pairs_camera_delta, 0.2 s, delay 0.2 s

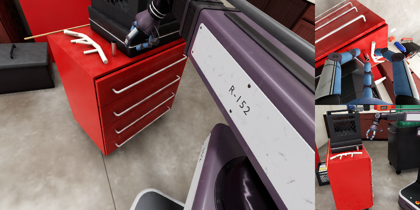R -99 -249 685, -60 40 70, -78 -47 -41, 39, tips 0 -28 147, 24 14 147, -24 14 147. Camera 1371, 15 -66 -73

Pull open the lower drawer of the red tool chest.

position x=+100 y=-40 z=+33 rotation rx=-2.2 ry=+5.8 rz=+18.6 grip=+1 thumb thumb_x=+0 thumb_y=+0 thumb_z=+0 index index_x=+0 index_y=+0 index_z=+0 middle middle_x=+0 middle_y=+0 middle_z=+0
